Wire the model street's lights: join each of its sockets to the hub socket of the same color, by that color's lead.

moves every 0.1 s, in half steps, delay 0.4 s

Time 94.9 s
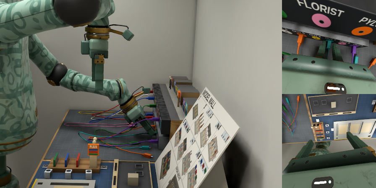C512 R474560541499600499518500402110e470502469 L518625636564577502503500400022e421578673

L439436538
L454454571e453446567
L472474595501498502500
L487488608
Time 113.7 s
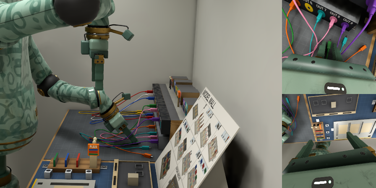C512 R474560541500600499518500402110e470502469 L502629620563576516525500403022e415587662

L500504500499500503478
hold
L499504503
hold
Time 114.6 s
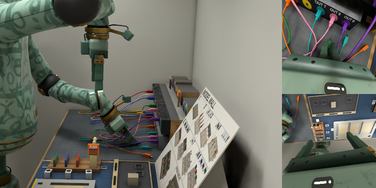C512 R474560541499600500518500402110e470502469 L502631620562577515524499403011e416587662

L494408501502504499500e511492510
L496396509502506499500e515486517
L498398524500508500500
L497424558500510500500
L492456588500510500500
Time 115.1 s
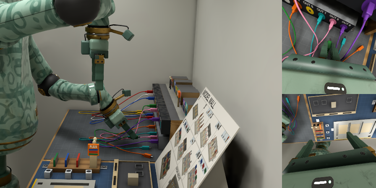C512 R474560541499600499518500402110e470502469 L501623620562577515524500403011e415587663

L489482604500510500500
L490496610500508500500
L490502610500508500500
L490502610500508500500e444436579
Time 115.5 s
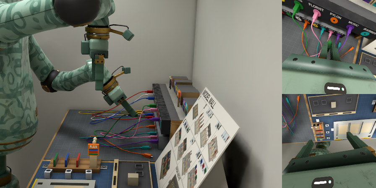C512 R474560541499600500518500402110e470502469 L500603628563577511517500401011e415581673

L490500610500508500500e445432572
L490502610500508500500e447432559
L490502610500508500500
L494508601502508499500
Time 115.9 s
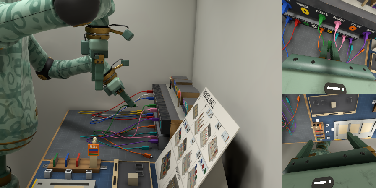C512 R474560541499600500518500402110e470502469 L499602648564577507512500401011e406573687

L515536570
L540564532500502500500
L553574508
L551566500
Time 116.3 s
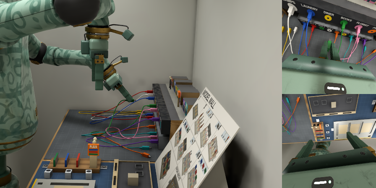C512 R474560541499600500518500402110e470502469 L497602671564577503506500400011e395559699

L537548497
L524530498
hold
L503504498
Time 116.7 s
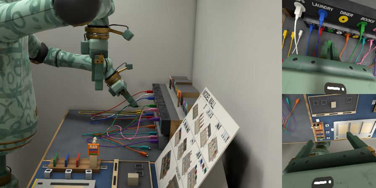C512 R474560541499600499518500402110e470502469 L503613681564577502503500400011e398562698

hold
hold
hold
L508510498
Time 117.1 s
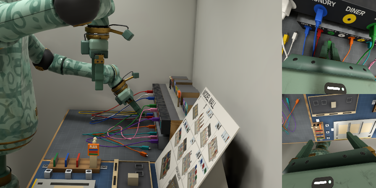C512 R474560541500600499518500402110e470502469 L509620681564577502503500400011e403567693

L517522497
L522528499
L522528499
L523518500
L523506500
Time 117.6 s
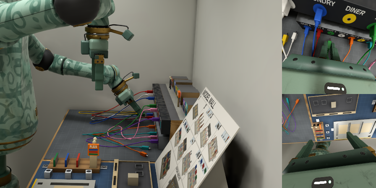C512 R474560541500600499518500402110e470502469 L509621680564577502503500400011e403567693

L523500500
L525498499
L526498501
L528500500
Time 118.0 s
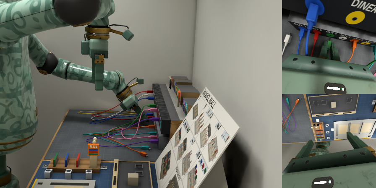C512 R474560541499600499518500402110e470502469 L514627680564577502503500400011e408570689

L522500501
hold
hold
L507500500
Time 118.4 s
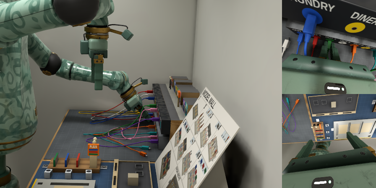C512 R473560541500600499518500402110e470502469 L518627680564577502503500400011e413570687

L497500499501500497511
L497500499
hold
L497498499
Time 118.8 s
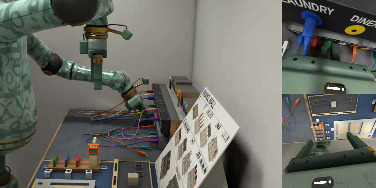C512 R473560541500600500518500402110e470502469 L519627680563577502503500400011e413570686

hold
hold
hold
hold
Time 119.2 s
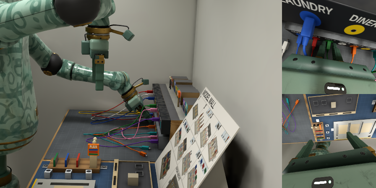C512 R474560541499600499518500402110e470502469 L519627680564577502503500400022e413570687

hold
hold
L484486500
L467470499
L448452498
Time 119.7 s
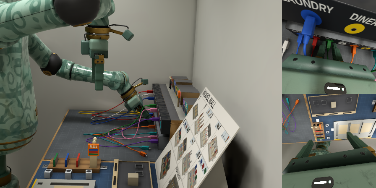C512 R474560541499600499518500402110e470502469 L518627680564577502503500400022e412570687

L438440497500502500478
L432430498
L434426506
L447432531498502501500
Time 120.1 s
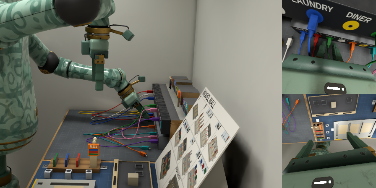C512 R474560541499600499518500402110e470502469 L514623680564577502503500400022e409569689

L467440559
L496458584
L517478597500502500500
L527490602
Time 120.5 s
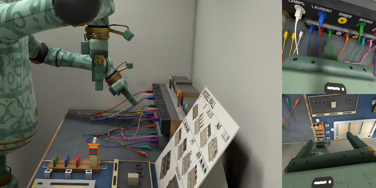C512 R474560541499600500518500402110e470502469 L501609681564576502502501400000e397561698

L530500598
L529528581500502500500
L528556560
L524572532
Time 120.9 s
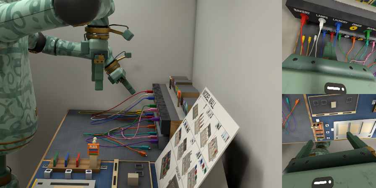C512 R474560541499600500518500402110e470502469 L500602699564577501501500400000e393550704

L519572512
L513554502
L506534499502500499522
L502516499
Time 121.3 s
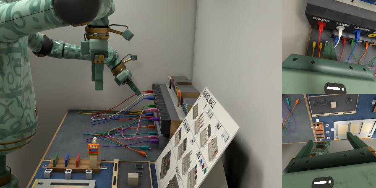C512 R474560541500600499518500402110e470502469 L506609714564577499499499400000e400553702

hold
hold
hold
hold
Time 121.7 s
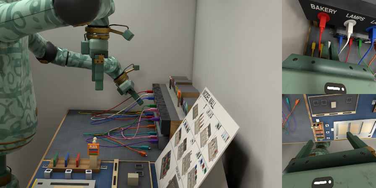C512 R474560541500600499518500402110e470502469 L509619714564577499499500400020e405560697

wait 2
L507514496500500500497
L513528495
L515536494500498500500
L512534497
L511532498
